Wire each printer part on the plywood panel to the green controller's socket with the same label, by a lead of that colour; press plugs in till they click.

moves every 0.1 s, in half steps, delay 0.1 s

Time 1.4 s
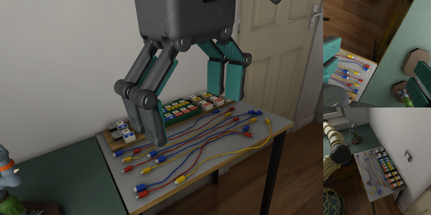C528 R508530297501600500421500439112e599455374

hold
B504500499
B516500497
B531500494
B543500491
B551499489
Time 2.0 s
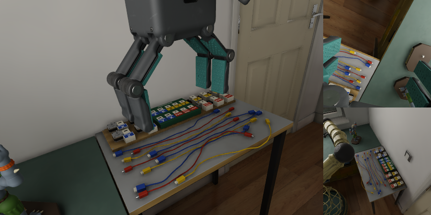C528 R502530308500600500420500440112e594455383

B555499489
B554500491
B548500492
B536500492
B521500495
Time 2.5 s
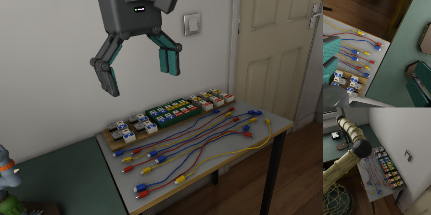C528 R489531334501600499418500443112e584455405

hold
hold
hold
hold
hold
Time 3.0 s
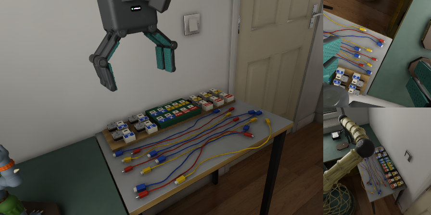C528 R488530336501600500418500443112e584455407

R499500497
R497504496499502502500
R494512499496506503500e501502503
R490520497494508504500e501502503
R487526495491512504500e501502503
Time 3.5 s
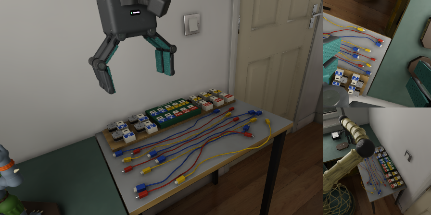C528 R487532335499600498416498446112e583455407

R483532494490514506500e501504503
R480536494489516508500e501506503
R478542495487520509500e502506505
R477546497484524510500e504506506
R475548496481526511500e504506506
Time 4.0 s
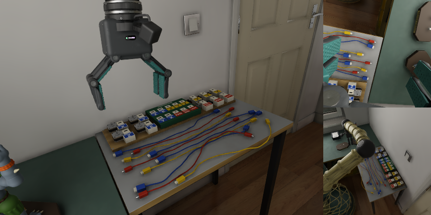C528 R482543334491599487408486462112e583457408

R472552497478528511500e503508508
R471554499478530513500e503508508
R470556502476532512500e503510508
R470556505474534511500e503512508
R471554508473536513500e503510508
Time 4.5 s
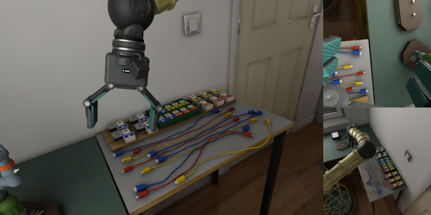C528 R474558334475593472404472494112e583459409

R474552511473536513500e504510509
R476548517471538512500e504510509
R476548521470538511500e504510509
R477544527469538513500e503510508
R482542531469538513500e504510509
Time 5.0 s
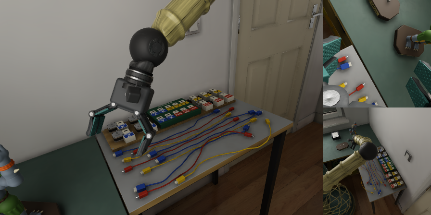C528 R467571338454579461413466535112e583462411

R486536536467538512500e505508507
R489534539467536512500e504508506
R492530543470536511500e502508505
R495526545471534512500e502508505
R501522543471532512500e503506504
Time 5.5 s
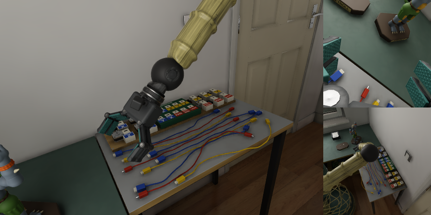C528 R464580349432561459434474570112e585465414

R504520545471530512500e501506503
R506516546474526511500e499504502
R508512547477524511500e499504502
R510510543477522511500e499504502
R511508539478520511500e499506502
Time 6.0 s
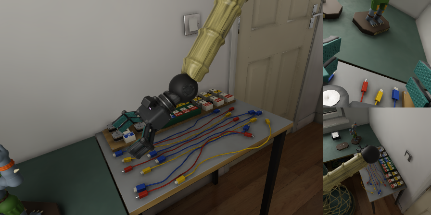C528 R466583360419546465454486588112e585467415

R512506538482518509500e499504502
R512506533485516508500e501504503
R511502528487514507500e499504502
R509502522490510506500e501506503
R506500519493508505500e500502500
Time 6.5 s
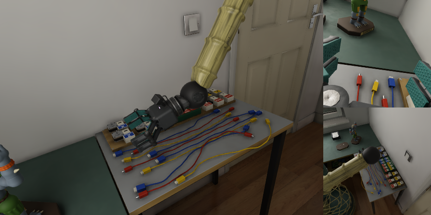C528 R469584370410533471469498595112e586468416

R504502513494506504500e498502499
R504500506e498500499
hold
R500500500
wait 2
R497508501500500500460
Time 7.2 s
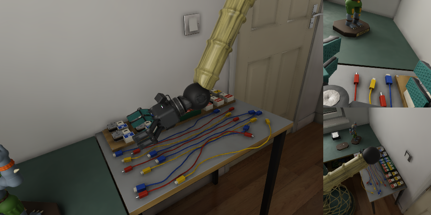C528 R470585372409531473471500596112e586468416

R494518504500500500460
R490528506500500500460
R488534505500500500460
R488538505500500500469
R487536507
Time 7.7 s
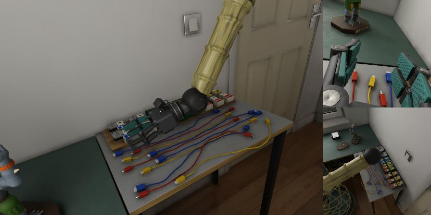C528 R468590373409531473471500596055e583473417

R490530506
R493522505
R496512503
hold
hold
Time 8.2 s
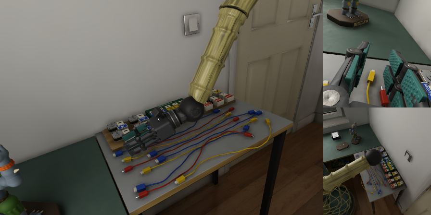C528 R466597374409531473471500596036e580480418

hold
hold
R496508498500500500496
R492518498500500500490
R489528499
R489530499
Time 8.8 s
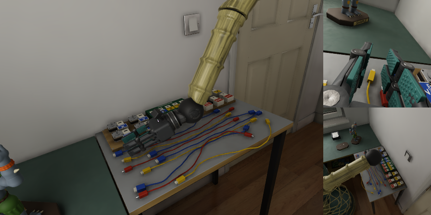C528 R465599374409531473471500596025e579482418

R494530499
R497526501
R500520500
R501514498
R500506500
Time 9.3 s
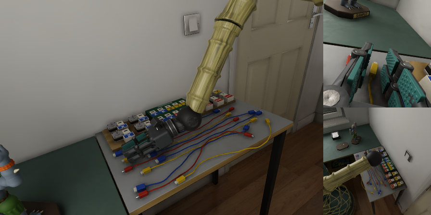C528 R463607374409531473471500596026e576489418

R500504500
hold
hold
R500506500
R500506500498500499474
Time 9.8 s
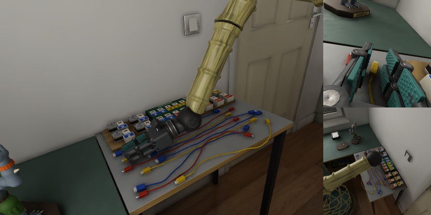C528 R463607374409531473471499596026e576489418

hold
hold
hold
R501504498
R499490497505494496500
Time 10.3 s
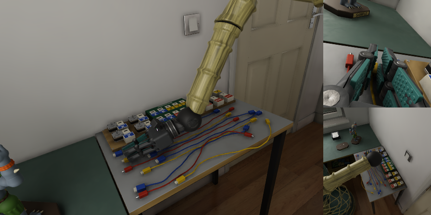C528 R463607374409531473471500596010e576489418

R499472497512488490500
R501454503518480487500
R504448509522474487500e512420477
R511452519524472488500
R514458525525472486500
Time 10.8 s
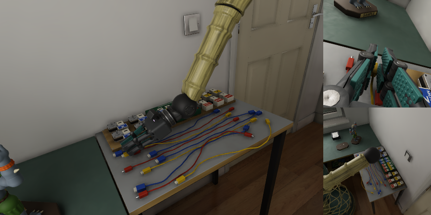C528 R464599375416541465458491591010e577476415

R519464530527472487500
R519464532526470489500
R520466531525470490500e472420427
R522466531527472491500e467426420
R524468532526472493500e470436426
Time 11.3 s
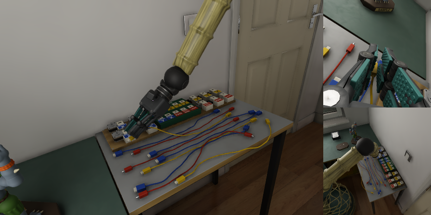C528 R469588384433560456433476570010e575452399

R527470534526470493500
R530474538525470495500
R532476539527470496500
R534478540527470496500
R535482541529470497500
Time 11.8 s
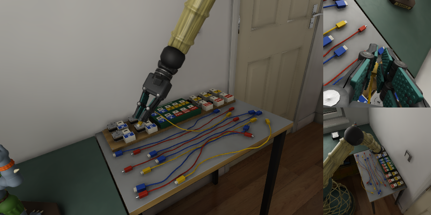C528 R476581393446572456418466545010e572442387

R538486544529472497500
R544490547528472498500e497478471
R545492548528472498500e499480475
R548494551529472497500
R551496555529474497500
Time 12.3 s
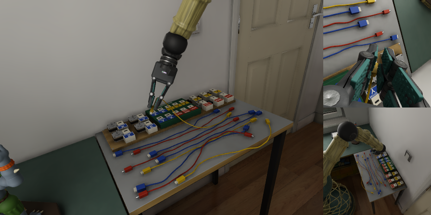C528 R487578405458584464409460512010e571436379

R552498556530474498500
R555502559530476498500
R557502560531476496500
R561506565534478495500
R562508568534480495500e505488489
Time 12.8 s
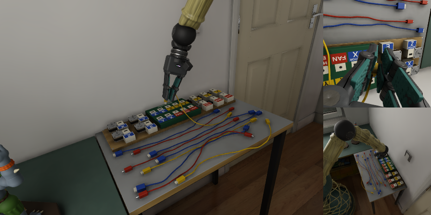C528 R502577421468592480409464480010e575432378

R560510571535482493500
R558512575536482491500
R555520577537486490500
R547530580536490487500
R521544573531494487500
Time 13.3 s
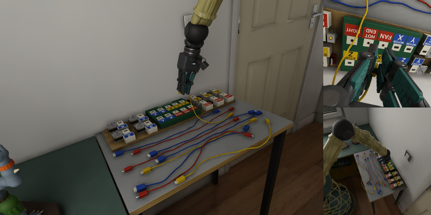C528 R518580440475597505413480455010e576430377

R497556563529498488500
R484556548521502490500
R481544533514502494500
R490524515
hold
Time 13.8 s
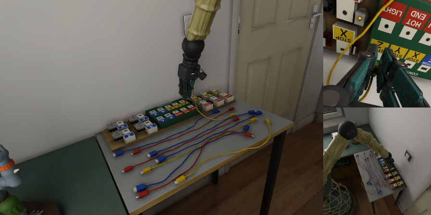C528 R518594456484595526413499450010e561443376

hold
R498500499501500498500
R498500499
hold
hold
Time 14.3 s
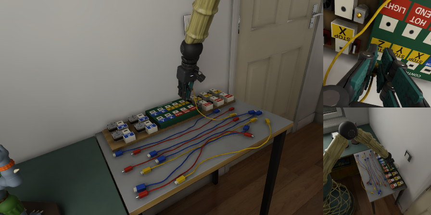C528 R518594456485595527413500450010e560444375

hold
R502500501
R502500501
hold
hold
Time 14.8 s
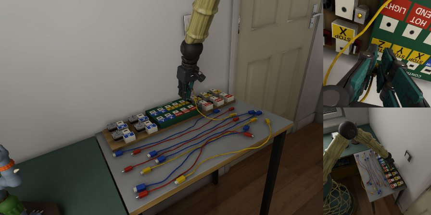C528 R518594457485595527413500451010e560444375

hold
R499504497500502500500
R498510495
R500514496502502501500
R501516498
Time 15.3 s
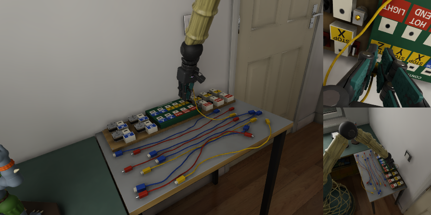C528 R518596456485595527412500452010e559445375

R500514500
R498512499
R498518499498500499500
R501526498496500498500
R501534498495500497500
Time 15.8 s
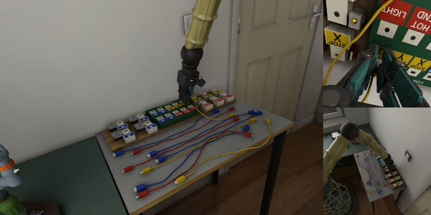C528 R518599456485595528412500452010e558447377

R501536498493500496500
R501532498
R501530498
R501516498496500498500
R500504500500500500500
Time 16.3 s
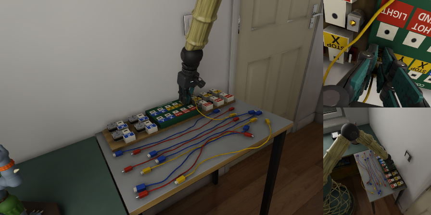C528 R518600456485595527412500452010e558448378

R500500500
hold
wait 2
R500500500500500500512
hold
hold
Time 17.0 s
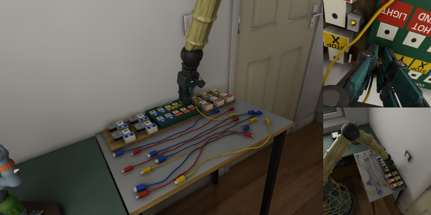C528 R518600456485595527412500452010e558448378

hold
R501498498
R502478496496496494500
R503450495493492487500
R505418491488490480500e502466461
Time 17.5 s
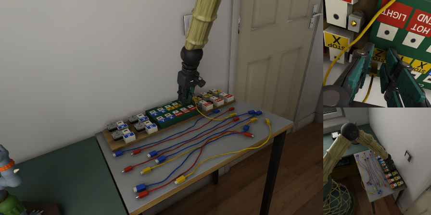C528 R518599456487596525413501451023e558447376

R508400488484486474500e523454473
R514400485483482471500e539452490
R519410476483482471500e547454504
R524426465481480470500e543462504
R528442454481478472500e530470495
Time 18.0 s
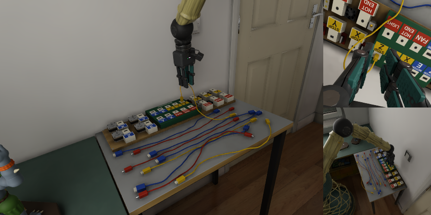C528 R521575451506599512422512439023e564435370

R534464441481478472500e526476498
R540478435482478473500e522480496
R542492439482476473500e510488494
R541500447481474475503e500496496
R538506456481474475503e510502516
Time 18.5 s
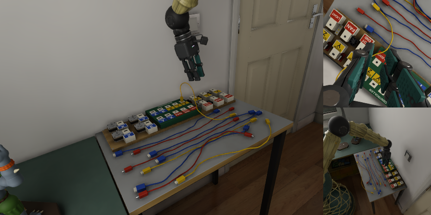C528 R532566436531595499443518420023e570429368

R537510467483474476500e511508526
R539514477485472477500e501514521
R537516481485472477500e487518509
R535518484485472477500
R534520490485472477503
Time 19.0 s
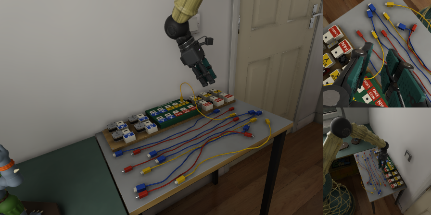C528 R542569428551586497468515406026e570432372

R534522495487472478500e482524513
R536524496488472476504e496524529
R535524498490472475500e492526525
R536526500490472475500e480528512
R533528497493472474500e486532520
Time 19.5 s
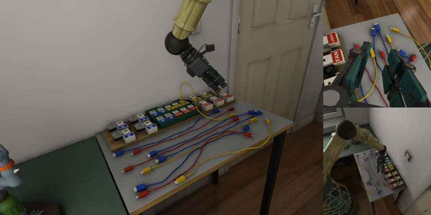C528 R552575427569573503497507400031e566439377

R530530498495472475503e483534520
R533534501496474473500e475538514
R529534501497474471500e477544522
R523538498500476469500e483556538
R521542504505478469500e473564531
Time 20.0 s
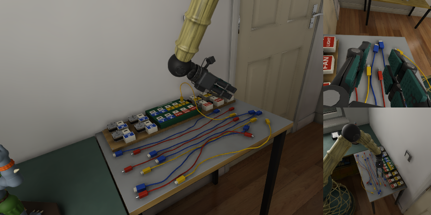C528 R560584427582554519522500403034e562450384

R512548506507482468500e465580529
R501550507510484467500e468594537
R495544509512490472500e476586537
R498534508511494479500e475570519
R500518504
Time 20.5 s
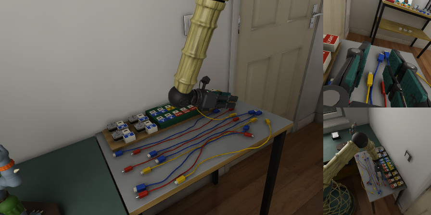C528 R561595429590530533535499406034e556468392

hold
hold
R501500498500500500500
R501502498500500500496
R506510496500498500500
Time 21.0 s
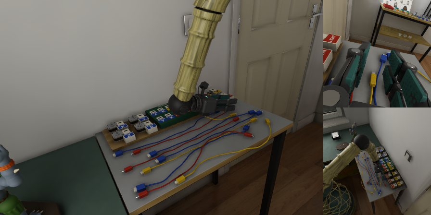C528 R561597430591525535536500407034e553472392

R513518496500494500491
R513530496500494500500
R510534494500496500500e503528520
R505530496e515528532
R503520499500498500500e517522529
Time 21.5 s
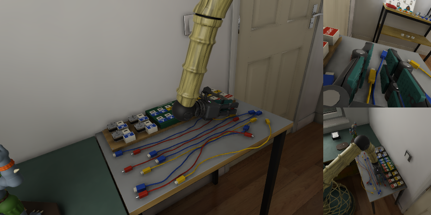C528 R564603428589524538539500408024e553476393

R503510499e510512516
Re505504507
hold
R500500500
hold
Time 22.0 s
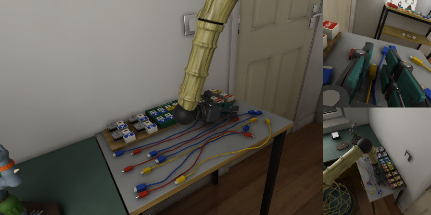C528 R564606428589524539540500408024e555479398

hold
R498500499
R498500499
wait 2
R500498500500500500489
hold
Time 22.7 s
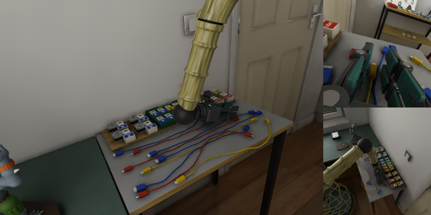C528 R564606428589524539540500408024e555479397

hold
hold
R499500502
R497500505
R497502505
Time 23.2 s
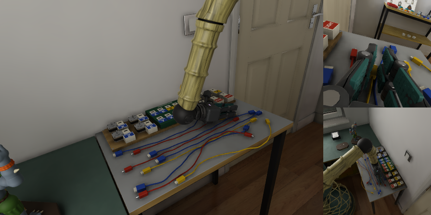C528 R564606429589524539540500408013e555479397

R498504504
R500504500
hold
R500500500500500500487
R500500500
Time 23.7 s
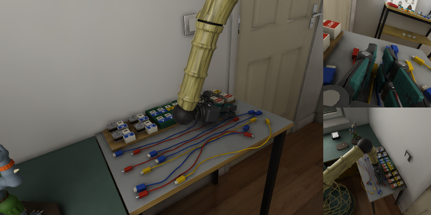C528 R564606429589524539540500408013e555480398

hold
hold
R501498498502500501500
R503482495502502505500
R506464492503504513500
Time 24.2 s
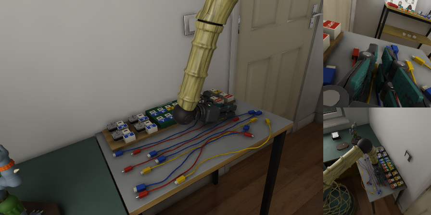C528 R564605429589525538540501408010e555478397

R510456498506508523500
R512462506510510530500e554430512
R515472514511512532500
R516480517511514532500
R514484516511516532500
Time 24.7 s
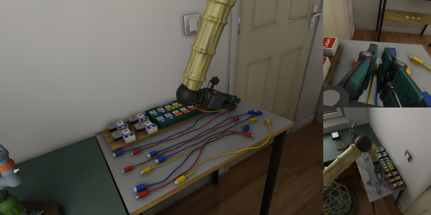C528 R567597431583545533528518406010e568461400

R515486514511516532500
R515488514512518533500
R515490514512518533500e565460517
R515492514510518532500
R514492516511518530500
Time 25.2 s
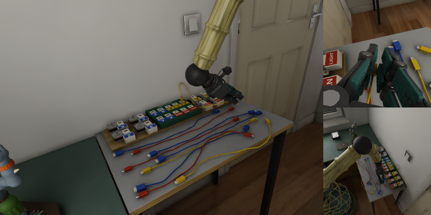C528 R571594434573563527508532406010e581452403

R513494514511520530500
R511494514511520530500
R513494514510520530500
R512494515510520530500
R512494515510522530500e565478513
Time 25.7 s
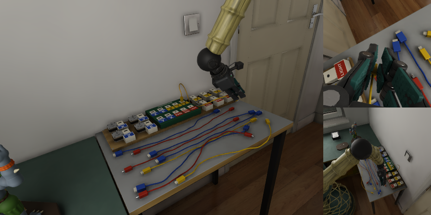C528 R575592439556580522478540411010e599442406

R511494514510522530500
R510498516509522531500
R508498520509522531500
R508496520508522529500
R505496521508522529500
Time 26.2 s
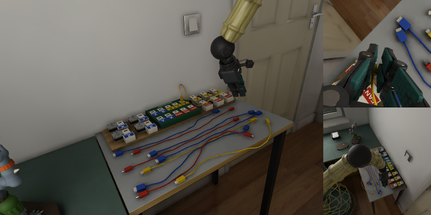C528 R577592443538590520452538421010e613438408

R502498523507520530500e559492508
R502500528507520530500e563496509
R500500531506522532500
R495500536504522531500
R488502546504520531500
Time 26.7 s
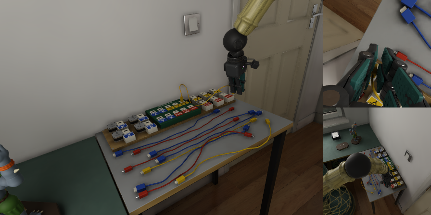C528 R577592451515597520428525435010e628436410

R480506557502520530500
R465510572502516528500e543540535
R455514585502512523500e532554543
R452518590502510519500e518560545
R452516586501510516500e510560541
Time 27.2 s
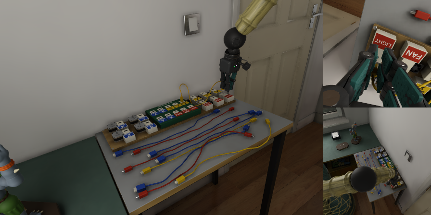C528 R568595471494598520414505448010e640448420

R460510569501506512500
R471504548501502507500
R484500523
R495498506502500501500
hold
